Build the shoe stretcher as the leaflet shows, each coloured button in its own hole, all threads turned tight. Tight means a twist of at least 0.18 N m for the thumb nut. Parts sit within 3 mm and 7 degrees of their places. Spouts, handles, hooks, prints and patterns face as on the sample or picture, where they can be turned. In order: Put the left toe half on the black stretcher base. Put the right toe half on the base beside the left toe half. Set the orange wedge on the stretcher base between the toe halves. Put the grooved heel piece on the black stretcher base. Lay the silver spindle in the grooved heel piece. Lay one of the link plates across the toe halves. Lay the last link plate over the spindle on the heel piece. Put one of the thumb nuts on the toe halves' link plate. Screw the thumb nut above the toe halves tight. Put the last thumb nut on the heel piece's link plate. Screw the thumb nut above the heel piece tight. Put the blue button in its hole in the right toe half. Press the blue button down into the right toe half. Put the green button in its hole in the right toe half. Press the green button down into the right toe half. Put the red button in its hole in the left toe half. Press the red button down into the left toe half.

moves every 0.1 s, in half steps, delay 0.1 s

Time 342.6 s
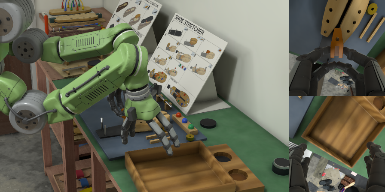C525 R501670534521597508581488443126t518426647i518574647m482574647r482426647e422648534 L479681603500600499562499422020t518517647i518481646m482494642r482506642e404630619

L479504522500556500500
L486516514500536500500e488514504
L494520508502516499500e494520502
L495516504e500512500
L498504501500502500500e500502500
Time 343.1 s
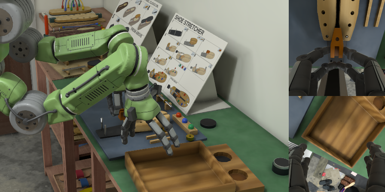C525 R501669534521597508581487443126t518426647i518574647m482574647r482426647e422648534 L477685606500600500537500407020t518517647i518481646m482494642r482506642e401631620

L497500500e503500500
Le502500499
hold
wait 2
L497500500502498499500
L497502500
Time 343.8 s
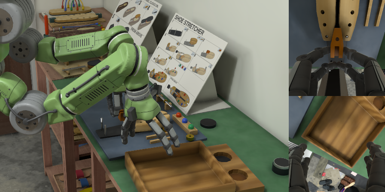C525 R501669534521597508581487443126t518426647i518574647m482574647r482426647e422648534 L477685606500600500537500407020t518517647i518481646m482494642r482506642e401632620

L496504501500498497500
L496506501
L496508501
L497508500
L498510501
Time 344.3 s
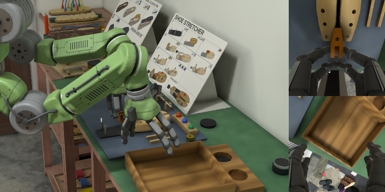C525 R501669534521597508581487443126t518426647i518574647m482574647r482426647e422648534 L476687606501600501538500408020t518517647i518481646m482494642r482506642e400633620

L498510501
L498510501
L497510500
L497510500
L497510500
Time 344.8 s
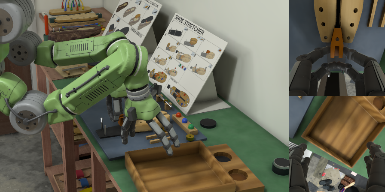C525 R501669534521597508581487443126t518426647i518574647m482574647r482426647e422648534 L476690606501600501538500408020t518517647i518481646m482494642r482506642e400634620

L498510501
L498510501
L497510500
L497510500
L497510503
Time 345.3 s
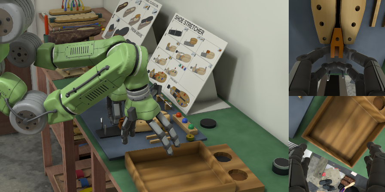C525 R501669534521597508581487443126t518426647i518574647m482574647r482426647e422648534 L476693606501600501538500408020t518517647i518481646m482494642r482506642e400636620

L497508503
L497504500
hold
Lt501484493m500508496r500491496
L498500501500498500500
hold
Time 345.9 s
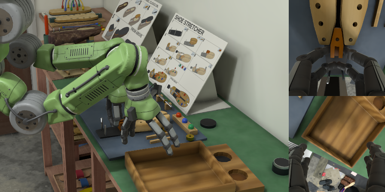C525 R501669534521597508581487443126t518426647i518574647m482574647r482426647e422648534 L476694606501600501538500408020t518517646i518481646m482494642r482506642e400636620

hold
Lt500487495i500518493m500506497r500493497
Lt500496499i500506498m500502499r500498499
Lt500501500i500499500m500499500r500501500
Lt500501500i500499500m500499500
Lt500502500i500498500m500498500r500502500
Lt500502500i500498500m500498500r500502500
Lt500505500i500495500m500492501r500508501
Lt500510500i500490500m500483503r500517503
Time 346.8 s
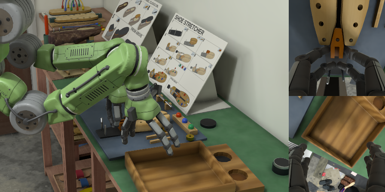C525 R501669534521597508581487443126t518426647i518574647m482574647r482426647e422648534 L477695606501600501539500408027t518521647i518478647m482491642r482509642e400636620

Lt500515500i500485500m500477504r500523504
Lt500517500i500482500m500474503r500526503
Li500488500
hold
Lm500495500r500505500
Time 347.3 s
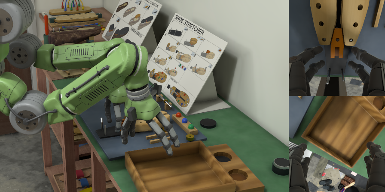C525 R501669534521597508581487443126t518426647i518574647m482574647r482426647e422648534 L477695606501600501539500408066t518541647i518459647m482462646r482538646e400636620

hold
hold
Lr500501500
Lm500499500
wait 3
L497496500
L497482500
L497466503
L493452511500492500500
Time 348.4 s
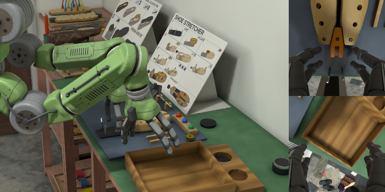C525 R501669534521597508581487443126t518426647i518574647m482574647r482426647e422648534 L476693606501600501539500408066t518541647i518459647m482459646r482541647e400636620

L485448523500480500500
L474466547500458500500
L462490570498438501500
L453504588498422501500
L446506598500412500500
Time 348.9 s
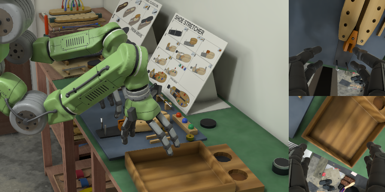C525 R501669534521597509581488443126t518426647i518574647m482574647r482426647e422648534 L470684618501600500569499428067t518542647i518459647m482459646r482541646e392635624

L443506604501406502500
L441506605500406503500
L442508606500404503500
L442508606501404502500
L443506604501406502500
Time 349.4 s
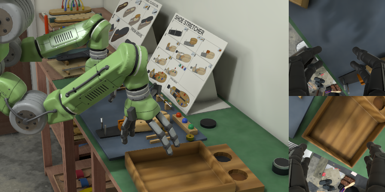C525 R501669534521597508581488443126t518426647i518574647m482574647r482426647e422648534 L456686646501600500600499506067t518542647i518459647m482459646r482541646e381639628

L444506602500408503500
L449506596501414502500
L455506584501424502500
L462504567501440502500
L471502552501452502500
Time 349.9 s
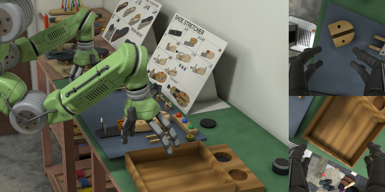C525 R501669534521597508581487443126t518426647i518574647m482574647r482426647e422648534 L443688670501600499567500574067t518542647i518459647m482459646r482541646e379642631

L479502538501466502500
L486502524501478502500
L493500511
hold
hold
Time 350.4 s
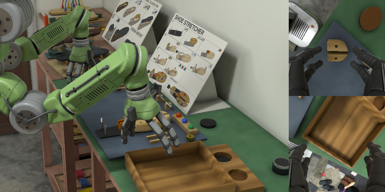C525 R501669534521597508581487443126t518426647i518574647m482574647r482426647e422648534 L439688678500600500549500587067t518542647i518459647m482459646r482541646e379643632

hold
hold
L497510500
L497520500
L497528500
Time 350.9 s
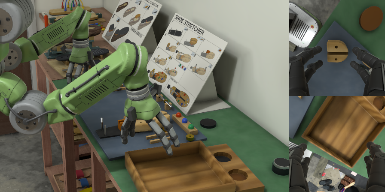C525 R501669534521597508581487443126t518426647i518574647m482574647r482426647e422648534 L439690677500600500549500587067t518542647i518459647m482459646r482541646e379644632

L497532500
L499528498
L500520500
L500510500
L497504500
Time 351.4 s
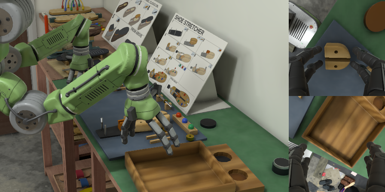C525 R501669534521597508581487443126t518426647i518574647m482574647r482426647e422648534 L439697678500600500549500587067t518542647i518459647m482459646r482541646e379647631

hold
hold
Lt500497500i500503500m500503500r500497500
Lt500492500i500508500m500508500r500492500
Lt500488500i500512500m500512500r500488500
Lt500499500i500502500m500502500r500498500
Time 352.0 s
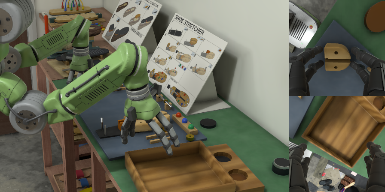C525 R501669534521597508581487443126t518426647i518574647m482574647r482426647e422648534 L439697678500600500549500587054t518535647i518465647m482465646r482535647e379647631

Lt500493498i500510498m500509498r500491498
Lt500488497i500518496m500518496r500482496
Lt500479495i500528492m500528492r500472492
Lt500482495i500527492r500472492
hold
hold
Lm500526492
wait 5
L499496498
L499482498500498500500
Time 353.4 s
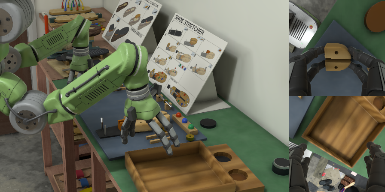C525 R501669534521597508581487443126t518426647i518574647m482574647r482426647e422648534 L439697678500600500549500587045t519530646i518469646m482469646r482531646e379647631

L499470496500496500500
L503462482500486500500
L509462467500470500500
L517470448500452500500
L521482431500438500500
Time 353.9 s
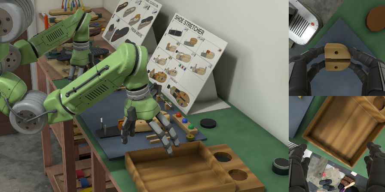C525 R501669534521597508581487443126t518426647i518574647m482574647r482426647e422648534 L440689673500600500534500594045t519530646i518469646m482469646r482531646e378645630

L525486423498430501500
L524488421497428500500e498500491
L525488420499426498500e498492491
L525488420500426500500e499488493
L525486420498426501500
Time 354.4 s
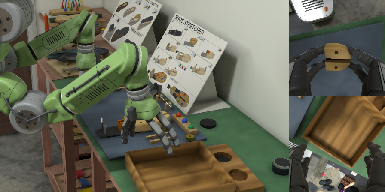C525 R501669534521597508581487443126t518426647i518574647m482574647r482426647e422648534 L447686654500600501477499597045t519530646i518469646m482469646r482531646e377645628

L525486420497426500500
L524488421499426498500
L525486420499426498500
L525486420497426500500
L524486421497426500500
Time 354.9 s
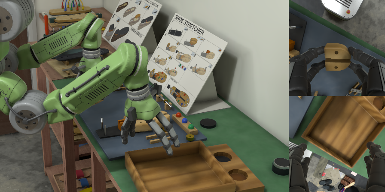C525 R501669534521597508581487443126t518426647i518574647m482574647r482426647e422648534 L454682630500600501417500555045t519530646i518469646m482469646r482531646e383647626

L524486421500426500500
L524486421500426500500
L523488424499428498500
L523488430499434498500
L519492441499444498500
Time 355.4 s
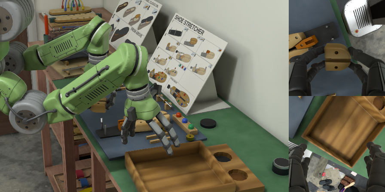C525 R501669534521597508581487443126t518426647i518574647m482574647r482426647e422648534 L461679610500600501400500491045t519530646i518469646m482469646r482531646e391644621

L515500455499456498500
L507512474497472500500
L501518489497486500500
L497514497499496498500
L497504500
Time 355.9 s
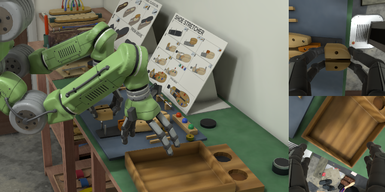C525 R501669534521597508581487443126t518426647i518574647m482574647r482426647e422648534 L464681601499600500407499463045t519530646i518469646m482469646r482531646e395647619

hold
hold
hold
L498502504
L498508504
